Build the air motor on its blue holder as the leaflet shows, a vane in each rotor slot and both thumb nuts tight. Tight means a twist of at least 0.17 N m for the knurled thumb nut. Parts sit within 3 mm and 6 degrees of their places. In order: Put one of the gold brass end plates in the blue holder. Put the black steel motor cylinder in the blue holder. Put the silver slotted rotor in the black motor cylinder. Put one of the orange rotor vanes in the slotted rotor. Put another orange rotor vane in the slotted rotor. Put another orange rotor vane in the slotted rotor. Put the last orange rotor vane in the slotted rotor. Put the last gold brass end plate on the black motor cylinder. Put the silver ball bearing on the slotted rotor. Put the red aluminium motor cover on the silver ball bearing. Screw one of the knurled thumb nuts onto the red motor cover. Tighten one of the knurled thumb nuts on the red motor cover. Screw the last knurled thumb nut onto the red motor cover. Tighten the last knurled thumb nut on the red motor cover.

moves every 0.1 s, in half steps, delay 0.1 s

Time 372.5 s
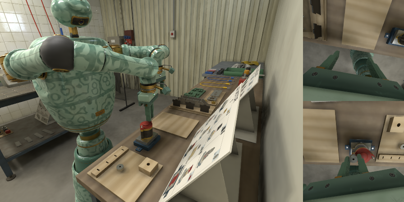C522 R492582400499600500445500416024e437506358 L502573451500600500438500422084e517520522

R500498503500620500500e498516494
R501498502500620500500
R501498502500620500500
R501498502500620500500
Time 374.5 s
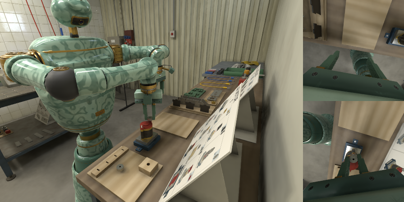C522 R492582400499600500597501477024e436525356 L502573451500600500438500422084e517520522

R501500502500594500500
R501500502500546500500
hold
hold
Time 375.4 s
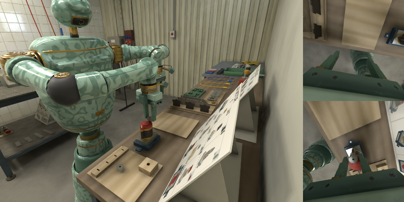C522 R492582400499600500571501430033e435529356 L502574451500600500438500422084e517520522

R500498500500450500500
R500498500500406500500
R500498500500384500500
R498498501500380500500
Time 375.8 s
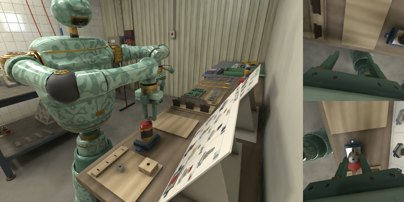C522 R492582400499600499591501459034e436527356 L502573451500600500438500422084e517520522

R498498501502380499500
R500498500502380499500e503482500
R500500500500380500500
R498500501500382500500
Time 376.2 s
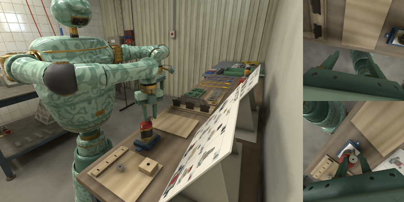C522 R492582400499600500588501547034e436521356 L502573451500600500438500422084e517520522

R498498501500382500500
R500498500500380500500
R500498500502380499500
R500498500502382499500
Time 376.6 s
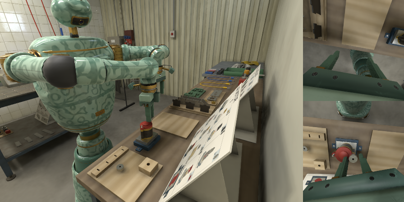C522 R492582400499600499508501600034e437515356 L502573451500600500438500422084e517520522

R499498498500380500500
R497500500500380500500
R498498501502380499500
R498498501500382500500
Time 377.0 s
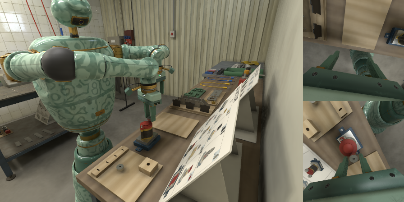C522 R492582400499600500427500568034e437511357 L502573451500600500438500422084e517520522

R500498500500382500500e503494505
R500500500500380500500
R498500501500380500500
R498498501500380500500
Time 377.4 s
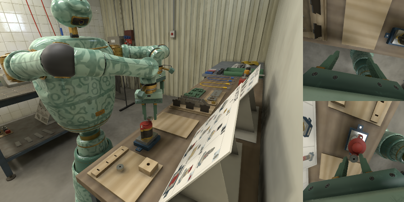C522 R492582400499600500400499498034e437510358 L502574451500600500438500422084e517520522

R498498501501380502500
R500500500501380502500
R500500500500380500500
R500498500502390499481
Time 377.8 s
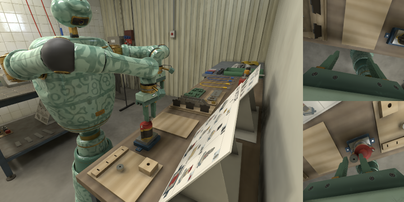C522 R492582400498600500440499420034e437507359 L502573451500600500438500422084e517520522

R497498500500432500500
R498500501500474500500
R498500501
R498500501500508500500
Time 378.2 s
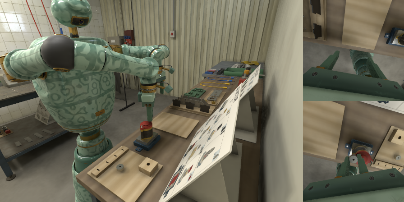C522 R492582400499600500489500401024e437505359 L502573451500600500438500422084e517520522

R498500501500550500500
R498500501500596500500
R498500501500616500500
R500500503500620500500
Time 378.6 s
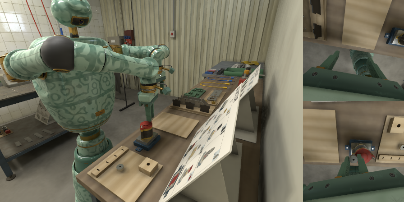C522 R492582399499600500455500411024e437506359 L502573451500600500438500422084e517520522

R500500503500620500500
R500500503500618500500e498518494
R501500504500620500500
R501500504500620500500
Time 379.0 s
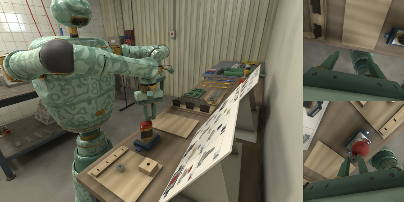C522 R492582399499600500402499479024e437509358 L502573451500600500438500422084e517520522

R501500504500620500500
R501500504500620500500
R502500503500620500500
R502500503502618499500
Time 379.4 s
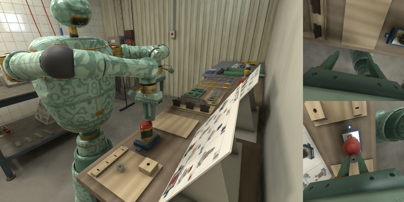C522 R492582399499600499431500572024e437512357 L502573451500600500438500422084e517520522

R502500503502620499500
R504500502500620500500e502526499
R504500502500620500500
R504500502499620498500
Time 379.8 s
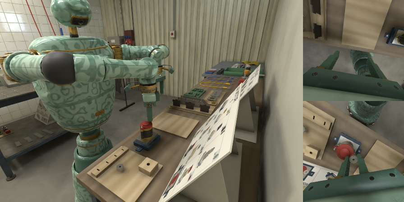C522 R492582400498600499513501599024e436517356 L502573451500600500438500422084e517520522

R504500502499620498500
R503500500499620498500
R503500500499620498500
R503500500499620498500
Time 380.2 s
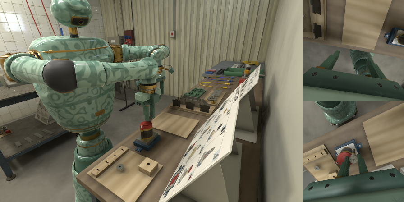C522 R492582400498600500579501561024e436520356 L502573451500600500438500422084e517520522

R503500500500620500500
R502500499500618500500
R502500499500620500500e498534504
R500500500500612500500
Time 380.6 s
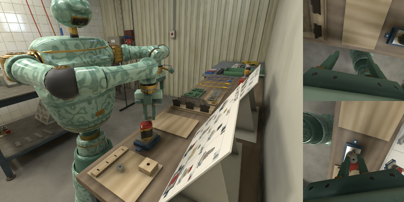C522 R492583400499600500597501477024e436525356 L502573451500600500438500422084e517520522

R500500500500570500500
R500500500500526500500
hold
hold
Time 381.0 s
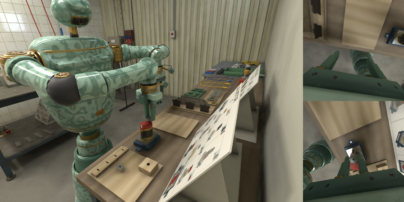C522 R492583400499600500571501430024e435530356 L502573451500600500438500422084e517520522

R500500500500500500510
hold
hold
hold
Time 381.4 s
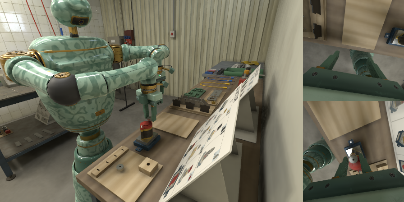C522 R492583400499600500571501430034e435530356 L502573451500600500438500422084e517520522

R498498501500490500500
R498498501500450500500
R498500501500406500500
R499498498500384500500
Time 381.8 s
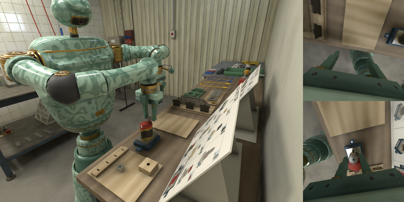C522 R492583400499600500587501450034e436528356 L502573451500600500438500422084e517520522

R499498498500380500500
R500498500502382499500
R500498503502382499500
R498498501500380500500
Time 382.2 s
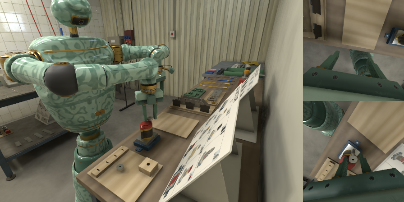C522 R492583400499600500589501546034e436521356 L502573451500600500438500422084e517520522

R500498500500380500500
R500500500500380500500
R500500500500380500500e500486500
R499498498502380499500
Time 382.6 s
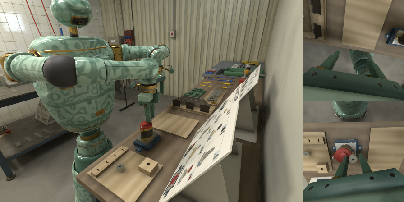C522 R492583400499600499530501595034e437517357 L502573451500600500438500422084e517520522

R497498500502380499500
R498498501500382500500
R498500501500380500500
R500498500502380499500
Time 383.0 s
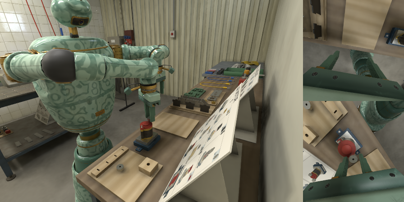C522 R492583400499600499444500583034e437513357 L502573451500600500438500422084e517520522

R500498500500382500500
R500498500500382500500
R498500501500380500500
R498500501500380500500
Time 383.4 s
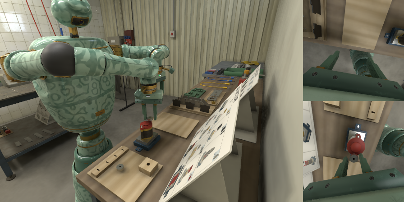C522 R492583400499600500400499508034e437510358 L502573451500600500438500422084e517520522

R498498501500382500500
R498498501500380500500
R500500500500380500500
R500498500501380502500
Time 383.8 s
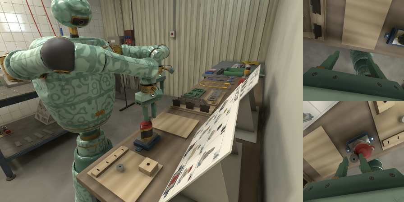C522 R492583400499600500431499427034e437507359 L502573451500600500438500422084e517520522

R500498500501388502481
R498500501500430500500
R500500503
R500500503500496500500
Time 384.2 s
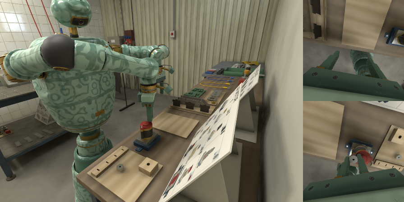C522 R492583400499600500489500401024e437505360 L502573451500600500438500422084e517520522

R500500503500508500500
R500500503500552500500e499512496
R500500503500596500500
R500500503500616500500
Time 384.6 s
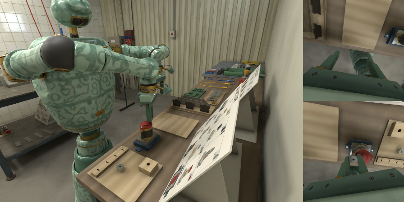C522 R492583399499600500465499406024e437506359 L502573451500600500438500422084e517520522

R500500503500622500500
R500500503500624500500
R501500504500622500500
R501500504500622500500
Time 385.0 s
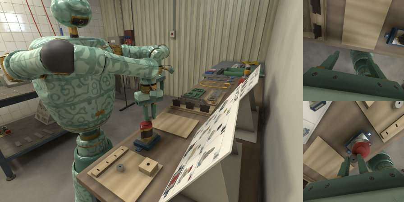C522 R492583399499600500402499479024e437508358 L502573451500600500438500422084e517520522

R501500504500622500500
R501500504500620500500
R501500504500622500500
R501500504500622500500e499524496
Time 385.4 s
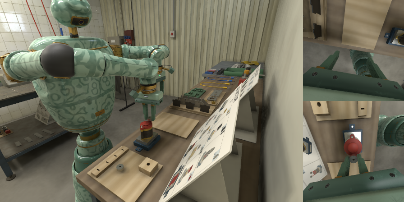C522 R492583399499600499416499554024e437510357 L502573451500600500438500422084e517520522

R502500503500622500500
R502500503499624498500
R502500503499622498500
R502500503499622498500
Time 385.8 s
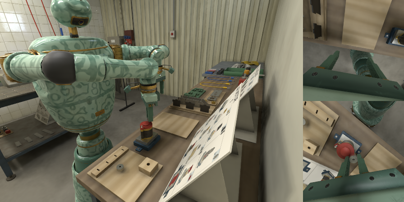C522 R492583400498600499490501599024e437514357 L502573451500600500438500422084e517520522

R502500503499622498500
R502500503499622498500
R502500503500622500500
R501500502500624500500
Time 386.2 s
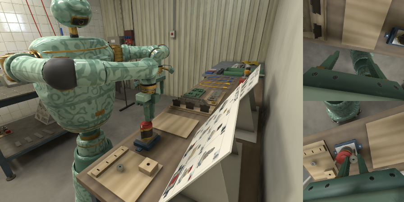C522 R492583400499600499571502571024e436518356 L502573451500600500438500422084e517520522

R501500502500624500500e497532500
R501500502500622500500
R501500502500620500500
R501500502500622500500
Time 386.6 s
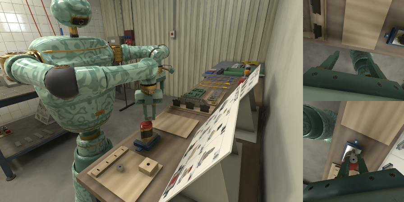C522 R492583400499600500597501478024e436525356 L502573451500600500438500422084e517520522

R501500502500614500500
R501500502500572500500
hold
hold
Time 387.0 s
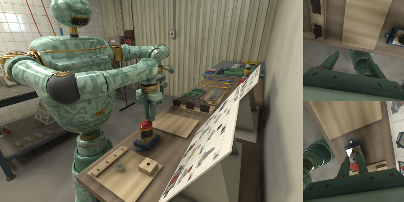C522 R492583400499600500572501431024e436529356 L502573451500600500438500422084e517520522

R500500503500502500500
hold
hold
R500500503500500500510
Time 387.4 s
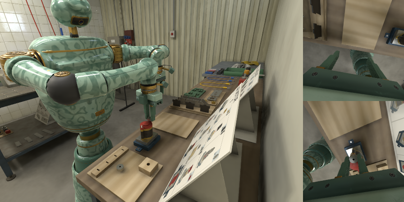C522 R492583400499600500572501430024e436529356 L502573451500600500438500422084e517520522

hold
hold
hold
R499498498500492500500
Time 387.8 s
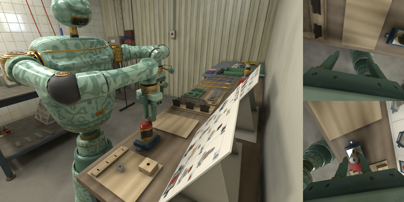C522 R492583400498600500572501430034e436529357 L502573451500600500438500422084e517520522

R499498498500452500500
R500500500500406500500
R500500500502384499500
R498498501502380499500
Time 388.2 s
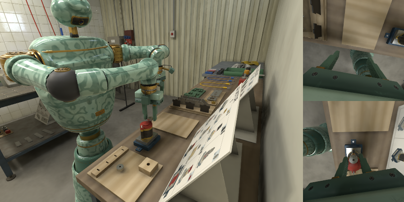C522 R492583400498600500598501482034e436525356 L502573451500600500438500422084e517520522

R497498500500382500500
R500498500499382498500
R500498500502382499500
R498498501500380500500e500486500
